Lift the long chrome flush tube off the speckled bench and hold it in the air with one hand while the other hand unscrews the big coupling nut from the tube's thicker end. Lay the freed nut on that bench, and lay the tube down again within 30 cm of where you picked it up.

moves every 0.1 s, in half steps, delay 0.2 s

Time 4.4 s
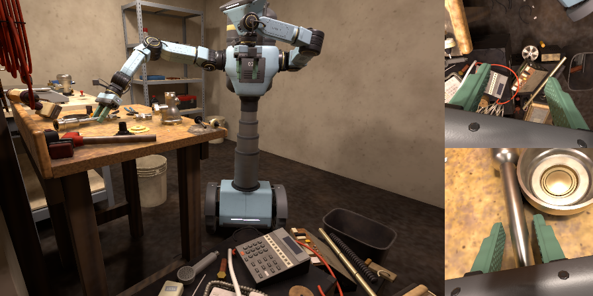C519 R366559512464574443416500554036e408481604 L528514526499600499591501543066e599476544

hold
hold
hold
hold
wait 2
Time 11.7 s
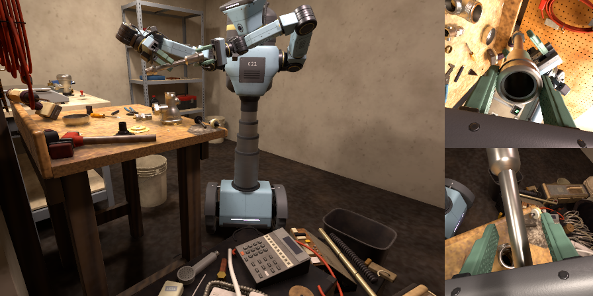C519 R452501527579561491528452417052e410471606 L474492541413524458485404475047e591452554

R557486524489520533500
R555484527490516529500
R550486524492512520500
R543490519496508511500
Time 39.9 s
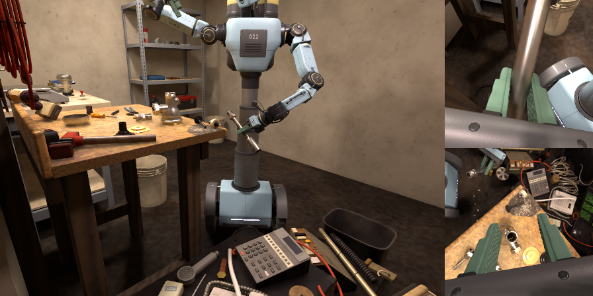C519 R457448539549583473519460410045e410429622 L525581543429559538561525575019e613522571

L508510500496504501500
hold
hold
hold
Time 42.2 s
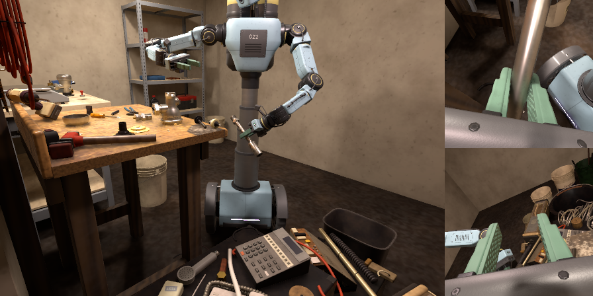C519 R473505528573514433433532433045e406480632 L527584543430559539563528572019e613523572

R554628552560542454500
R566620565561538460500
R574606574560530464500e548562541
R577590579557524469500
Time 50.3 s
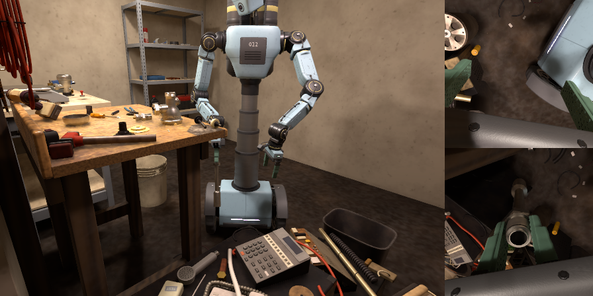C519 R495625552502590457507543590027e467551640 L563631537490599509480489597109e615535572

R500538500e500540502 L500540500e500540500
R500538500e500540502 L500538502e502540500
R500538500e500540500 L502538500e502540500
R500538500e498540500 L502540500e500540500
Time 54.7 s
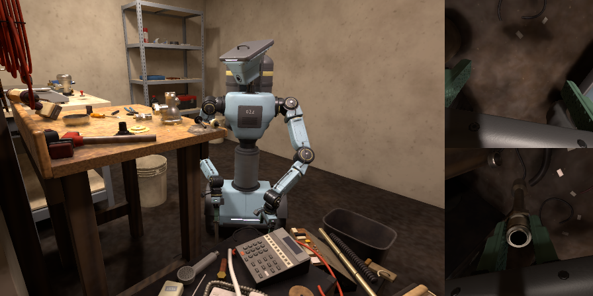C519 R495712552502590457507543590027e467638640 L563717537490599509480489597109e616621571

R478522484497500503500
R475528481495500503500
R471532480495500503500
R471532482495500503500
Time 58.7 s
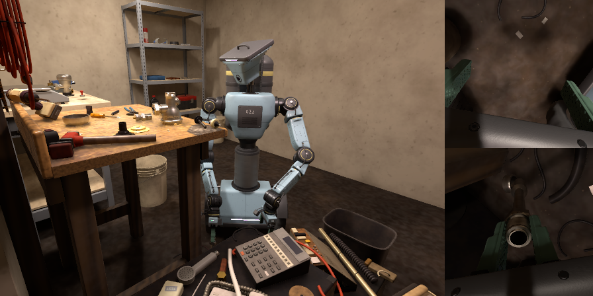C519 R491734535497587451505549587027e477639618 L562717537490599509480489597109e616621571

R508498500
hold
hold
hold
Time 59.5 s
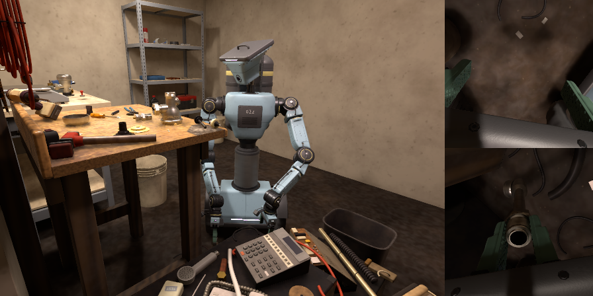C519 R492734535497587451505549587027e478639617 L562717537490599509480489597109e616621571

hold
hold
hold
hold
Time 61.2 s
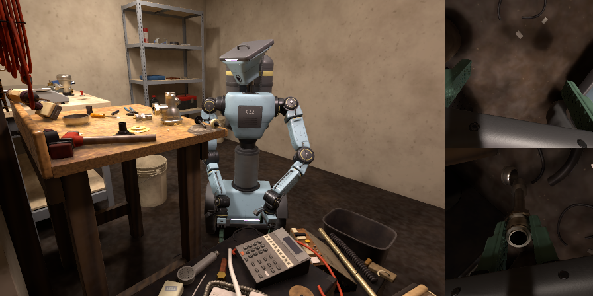C519 R503734533497587451505549587027e486639615 L562717537490599509480489597109e616621571

R520498498
R516498499
R514498499
R512498499
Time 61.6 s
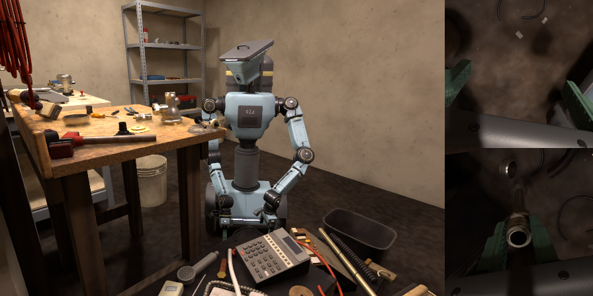C519 R507734533497587451505549587027e489639614 L562717537490599509480489597109e616621571

R510498498
R506498499
R504498499
hold
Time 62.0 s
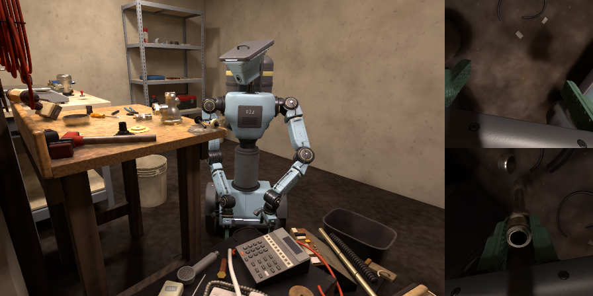C519 R509734532497587451505549587027e490639613 L562717537490599509480489597109e616621571

R502500500
hold
hold
R497494503498500502500
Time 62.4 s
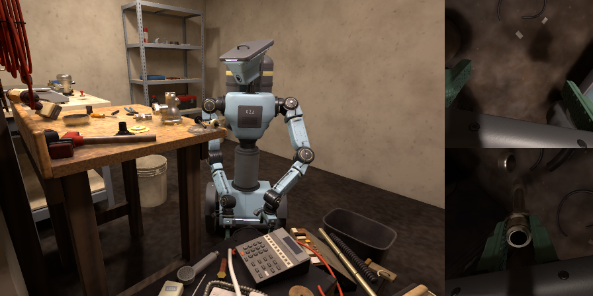C519 R510734532497587451505549587027e491638613 L562717537490599509480489597109e616621571

R493492506497500505500
R488494511498500509500
R487494515498500511500
R487496515498500511500
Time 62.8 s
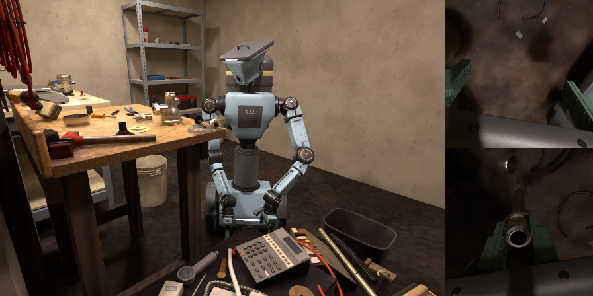C519 R509733533496587450504550586027e491639614 L562717537490599509480489597109e616621571

R487500515498500509500
R488504513500500508500
R490504510500500508500
R493504508
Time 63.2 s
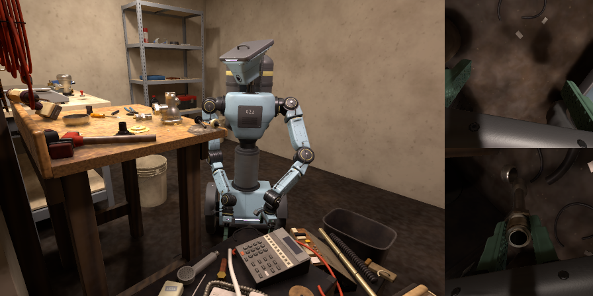C519 R506733537489586450500551586027e491639618 L562717537490599509480489597109e616621571

R495504507499500504500
R496502499
R496502491
R495500485
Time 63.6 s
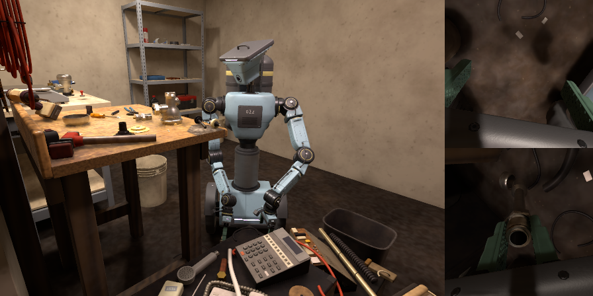C519 R504734538485585450498550586027e491639619 L562717537490599509480489597109e616621571

R495500487
R497500488
R495500489
hold
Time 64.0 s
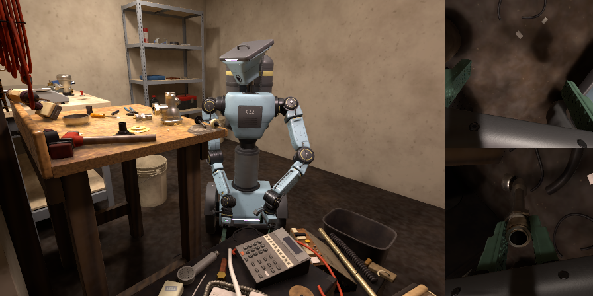C519 R503735536485585450498550586027e491639616 L562717537490599509480489597109e616621571

hold
hold
hold
R499500496
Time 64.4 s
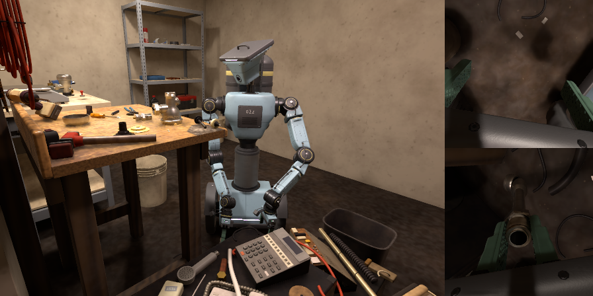C519 R503735534485585450498550586027e491639614 L562717537490599509480489597109e616621571

R496498493
R496496491
R496494491
R496492491
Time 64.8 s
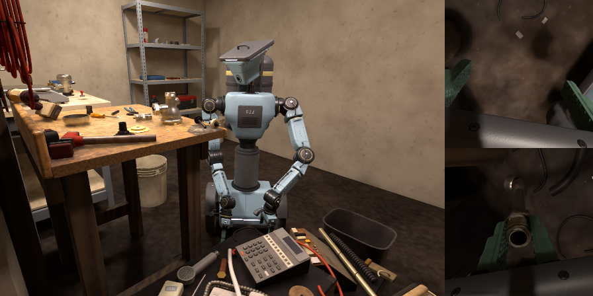C519 R502735533485585450498550586027e491638613 L562717537490599509480489597109e616621571

R496492491
R496492491
R496492491
R496492491
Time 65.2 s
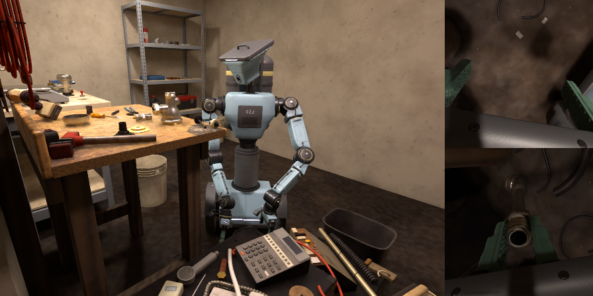C519 R501734531485585450498550586027e491638612 L562717537490599509480489597109e616621571

R498494492
R498494492
R496492491
R496490491
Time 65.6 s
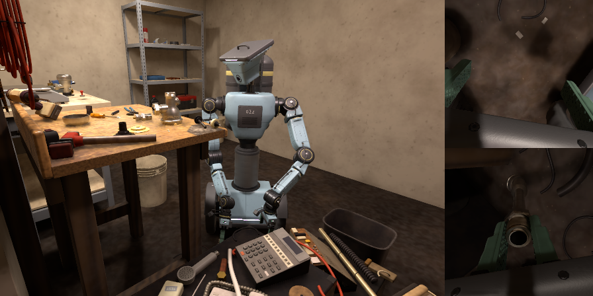C519 R501733530485585450498550586027e490638611 L562717537490599509480489597109e616621571

R496492491
R496492493
R496490493
R499490494
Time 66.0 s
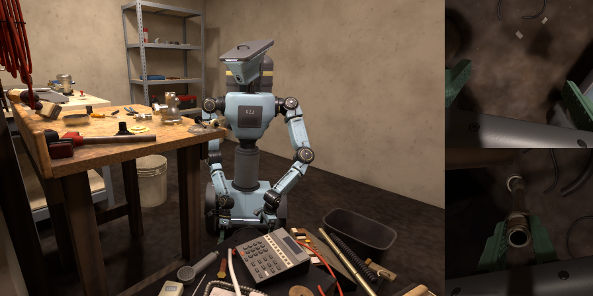C519 R500731528485585450498550586027e490638610 L562717537490599509480489597109e616621571

R499490496
R499488496
R500488498
hold
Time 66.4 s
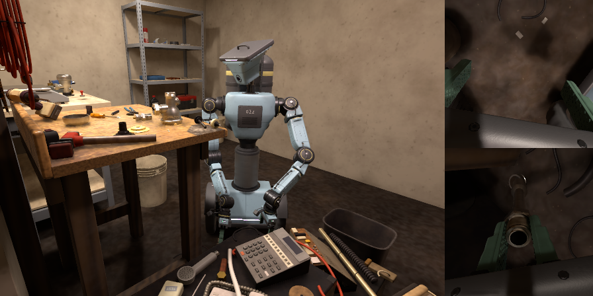C519 R500729526485585450498550586027e489638611 L562717537490599509480489597109e616621571

R500496500
hold
hold
R494496493502500498500
R488494484503500495500
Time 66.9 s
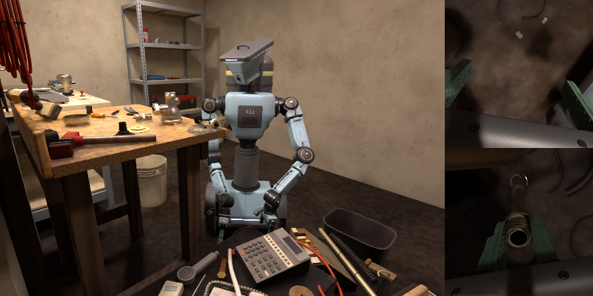C519 R500728526485585450498550586027e488638611 L562717537490599509480489597109e616621571

R482490473505500493500
R477490470508500490500
R475492469508502490500
R477494468508502490500
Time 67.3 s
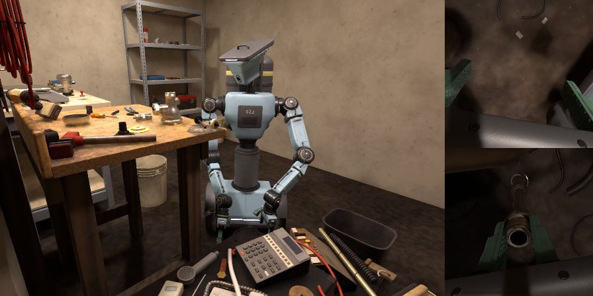C519 R498727523488587453500548588027e486638608 L562717537490599509480489597109e616621571

R479498470508500492500
R480500474507500492500
R486502483503500495500
R489500488502500498500
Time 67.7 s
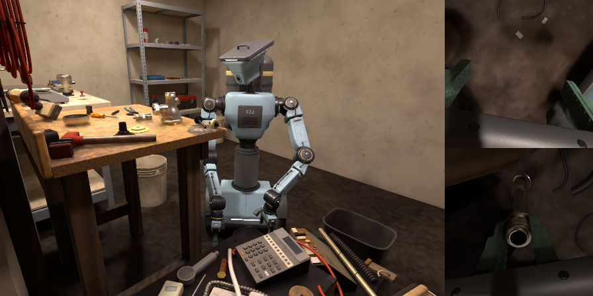C519 R493726516495591460504541591027e482635599 L562717537490599509480489597109e616621571

R494500491
hold
R502498500500500500500
hold
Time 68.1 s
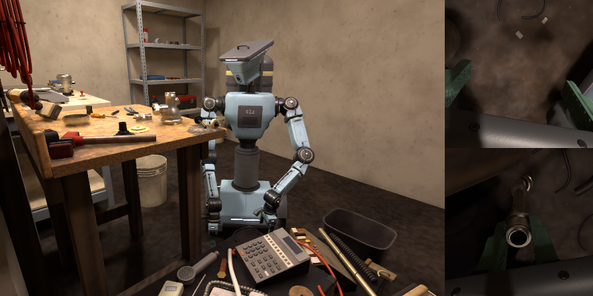C519 R490727513498592462505538592027e482632594 L563717537490599509480489597109e616621571

hold
R502502500
R504504501
R504504501
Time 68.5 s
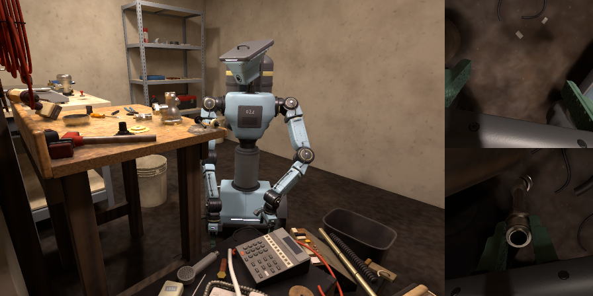C519 R491727513498593462505538592027e482632594 L562717537490599509480489597109e616621571

R502506500
R500506500
R500504500
R500502500
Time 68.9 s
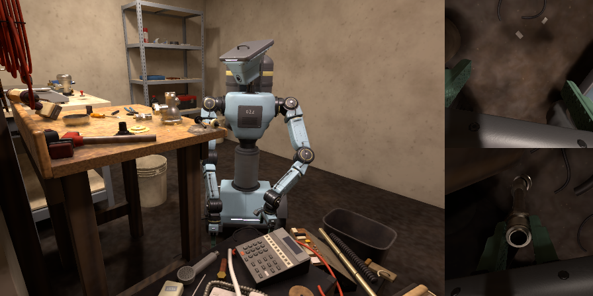C519 R491728513498593462505538592027e483632592 L562717537490599509480489597109e616621571

R500502498
R500500500
R503500503
R507498505500500500500
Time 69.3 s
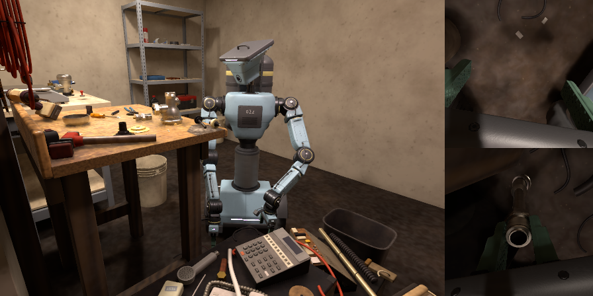C519 R491729513498593462505538592027e483631591 L562717537490599509480489597109e616621571

R509498504502500500500
R511498504
R511498504502500500500
R511498504
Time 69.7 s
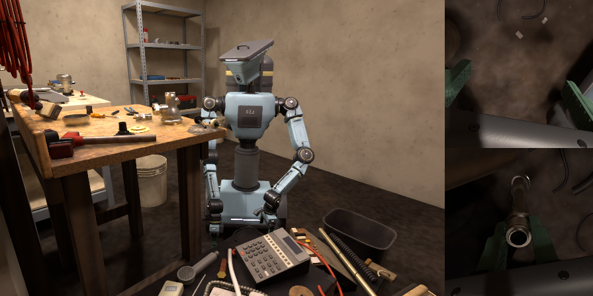C519 R492729514498593463505537593027e484631592 L562717537490599509480489597109e616621571

R511498504502500500500
R511498504
R509498502
hold
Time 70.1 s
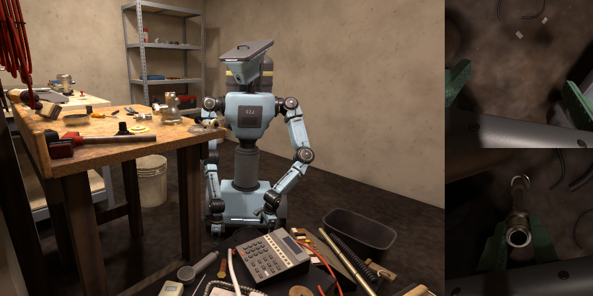C519 R495729515498593464505536593027e485631592 L562717537490599509480489597109e616621571

hold
hold
R504498501
R509498502502500500500
R511498504
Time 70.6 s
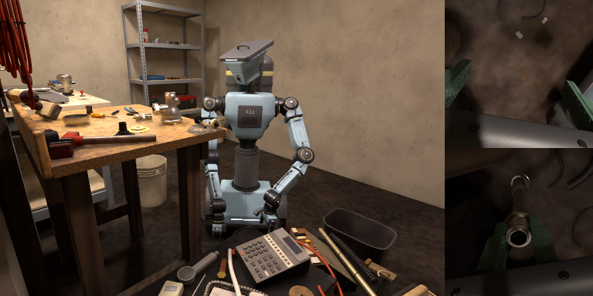C519 R496729515498594465505535593027e485632592 L562717537490599509480489597109e616621571

R513498503502500500500
R516498507504500499500
R520496506504500499500
R522496507504500499500
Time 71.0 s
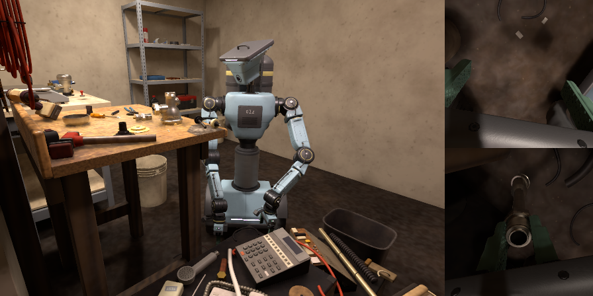C519 R498729516498594466505534594027e486632593 L562717537490599509480489597109e616621571

R522496507504500499500
R522496507504500499500
R520496508506500499500
R521496510506500499500
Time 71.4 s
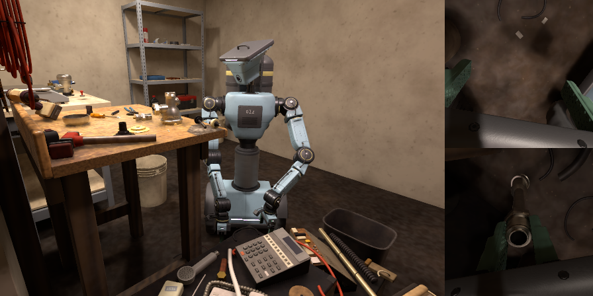C519 R502728518498595470505531595027e489632593 L562717537490599509480489597109e616621571

R521496512506500499500
R519498512506500499500
R515498513506500499500
R513496513506500499500
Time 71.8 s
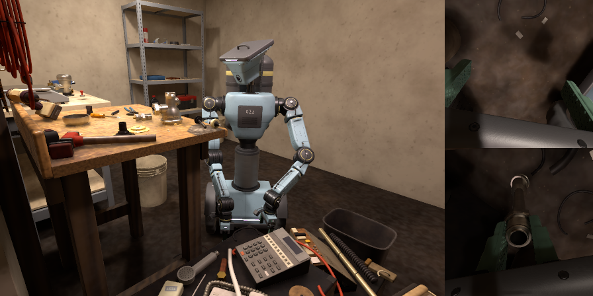C519 R507727520498597474506526596027e491631593 L562717537490599509480489597109e616621571

R511496514508500500500
R507498513508500500500
R505498513508500498500
R503498516508500498500
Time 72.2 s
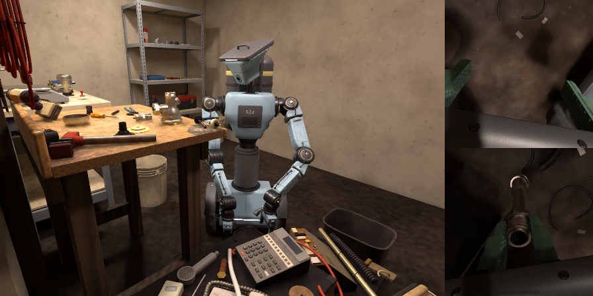C519 R510727523499598479506521598027e492632593 L562717537490599509480489597109e616621571

R501498516508500500500
R501498516510500500500
R501498514508500500500
R499498513508500500500
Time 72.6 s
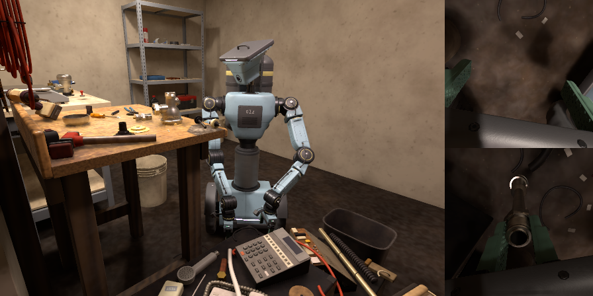C519 R511727527499599486506514599027e492632594 L562717537490599509480489597109e616621571

R497500515508500500500
R495500515508500498500
R493500516508500500500
R493500514508500500500
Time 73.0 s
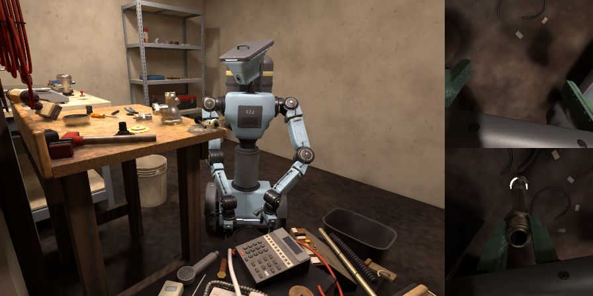C519 R511727529500600492506508599027e492632594 L562717537490599509480489597109e616621571

R493500516506500501500
R494500518504500501500
R496500517504500501500
R496500517e503508516
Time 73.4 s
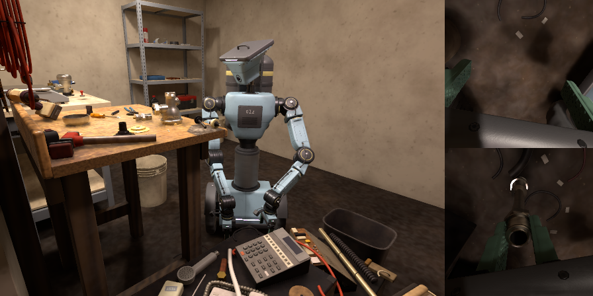C519 R509727533500600497506502600027e491633596 L562717537490599509480489597109e616621571

R497500515
R499500513502500500500
R496498511
R498498509
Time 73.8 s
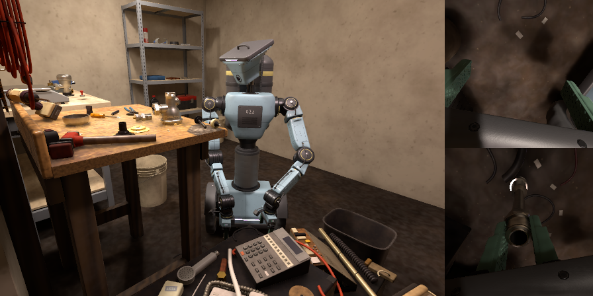C519 R508727537500600499506501600027e491634599 L562717537490599509480489597109e616621571

R499500506
hold
hold
R500498500
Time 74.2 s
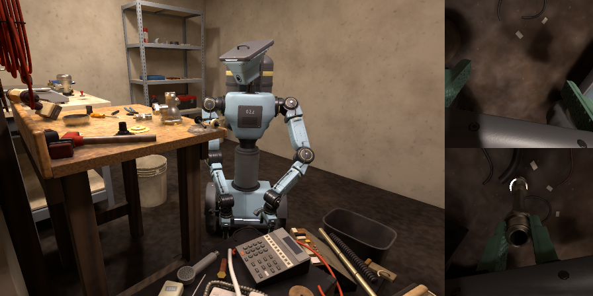C519 R508727538500600500506500600027e490635600 L562717537490599509480489597109e616621571

hold
R500498500500498500500
R500498500500488502500
R502500500500478502500
R504500499500462502500
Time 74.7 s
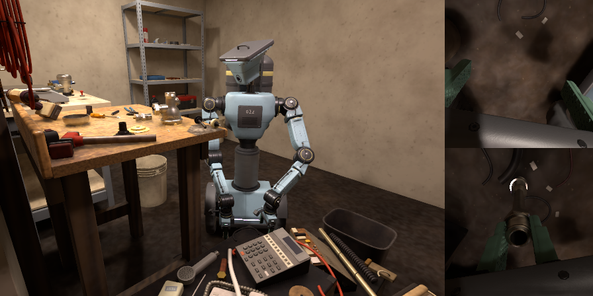C519 R508727538500600500504500600027e490635600 L562717537490599509480489597109e616621571

R504500499500446502500
R504500499498434502500
R504502501498426502500
R504502501498424502500
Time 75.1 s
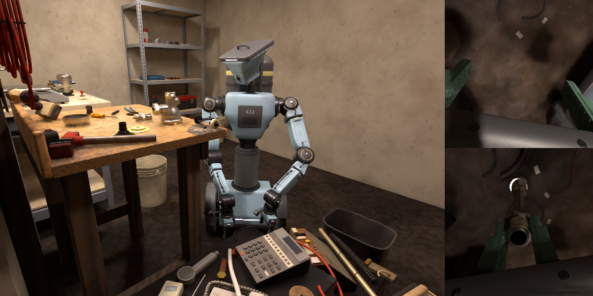C519 R509728538499600500478500597027e489634599 L562717537490599509480489597109e616621571

R500502502500424502500
R500502502500424500500
R500500500500426500500
R498500500500430502500
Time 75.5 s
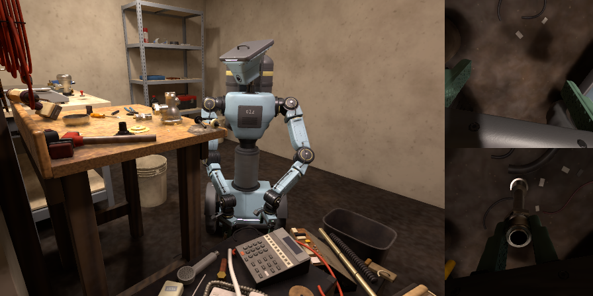C519 R509728539498600499429500570027e486634598 L562717537490599509480489597109e616621571

R500500500500436500500
R498502502500448500500
R498500500498460500500
R500500500498474500500
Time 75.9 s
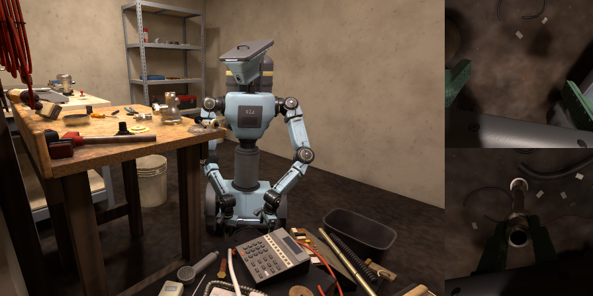C519 R509729539500600498402500520027e482633596 L562717537490599509480489597109e616621571

R500498498500486500500
R500498498500494500500
R500498500500498500500
hold
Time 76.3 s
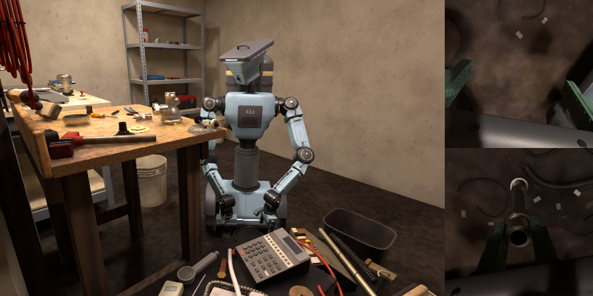C519 R509729539500600498400500503027e481633595 L562717537490599509480489597109e616621571

hold
R500500500
R500502500
R500502498
R500502500
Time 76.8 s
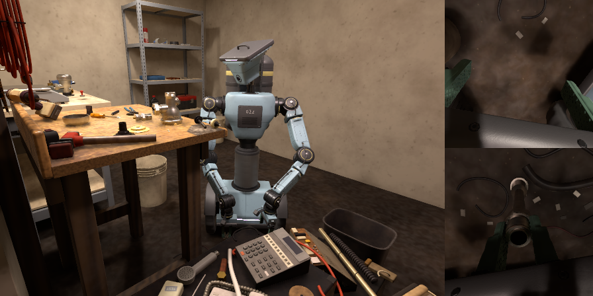C519 R509729539500600498400500502027e481633596 L562717537490599509480489597109e616621571

R500502500
hold
hold
R499502496502500500500
R499502494502502500500
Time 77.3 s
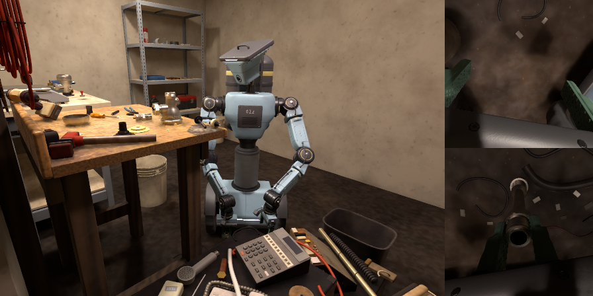C519 R509729539500600498400500502027e481633595 L563717537490599509480489597109e616621571

R499502496502512500500
R500502500500526500500
R502502500500544500500
R502502500500558500500
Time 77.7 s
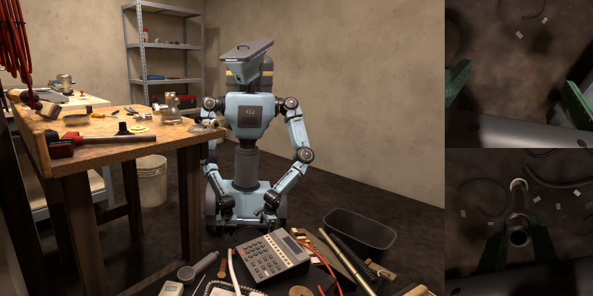C519 R509729538500600499400500506027e482632593 L562717537490599509480489597109e616621571

R502502500500566500500
R500502502498570500500
R502502502498572500500
R500502500500574500500
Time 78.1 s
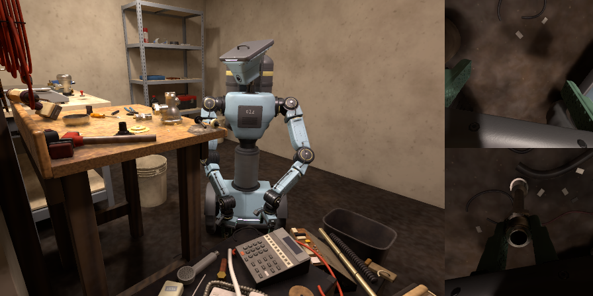C519 R509729538499600500410499544027e485632594 L562717537490599509480489597109e616621571

R500502500500574500500
R500502500500572500500
R500502500500570500500
R500502500500566500500
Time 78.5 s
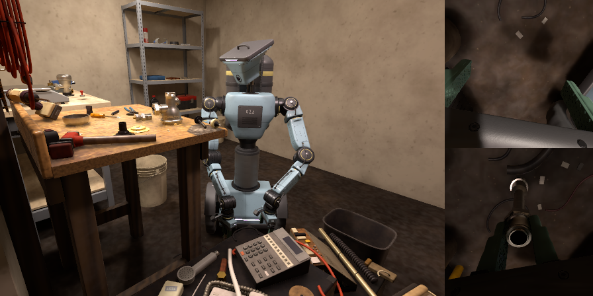C519 R509729538498600500453499588027e489633595 L562717537490599509480489597109e616621571

R500502500500558500500
R500502500500548500500
R500502502500528500500
hold
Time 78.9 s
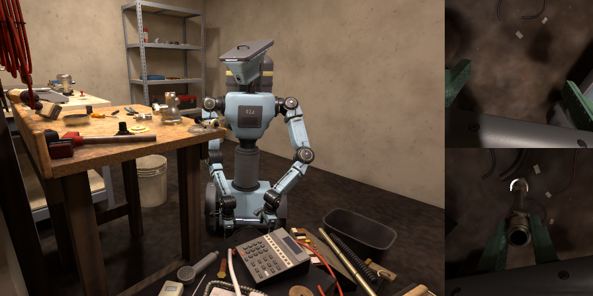C519 R509730537498600501497499600027e491633595 L562717537490599509480489597109e616621571

R500502500
hold
hold
R500502500500512500500
